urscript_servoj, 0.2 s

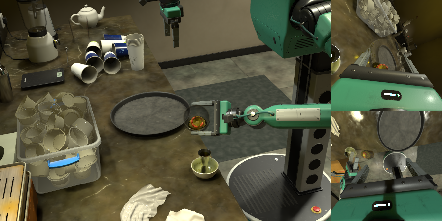R joints 112 3 -95 77 -68 91 -107, 570 99 388, 0 0 -100, 0 -100 0, 110. L joints -6 69 -18 119 16 -1 -87, 556 320 170, 82 -55 -18, -24 -61 75, 90. Torso joints 723. Camera 890 1431 922, -17 -83 -52, -97 24 -7
servoj([1.9598, 0.0559, -1.6636, 1.3491, -1.1786, 1.5910, -1.8628]) # right
rq_move(0) # right
servoj([-0.1100, 1.2031, -0.3165, 2.0831, 0.2808, -0.0155, -1.5154]) # left
rq_move(47) # left
set_torso([0.723])

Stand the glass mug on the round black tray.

servoj([1.9600, 0.0561, -1.6633, 1.3504, -1.1784, 1.5907, -1.8618]) # right
servoj([0.1679, 1.2168, -0.5734, 2.1185, 0.2613, -0.0945, -1.5763]) # left
rq_move(70) # left
